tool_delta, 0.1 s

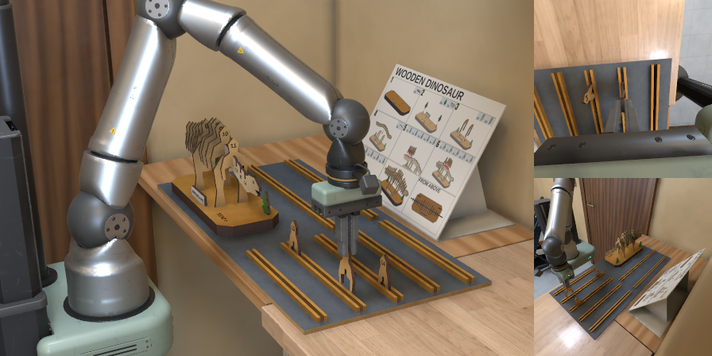R 116 642 1390, 0 100 -1, -91 0 -42, 5. Base. Camera 750, -1 34 94, 100 3 0

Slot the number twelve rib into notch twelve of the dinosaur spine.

R475494474500500489495 B500500500
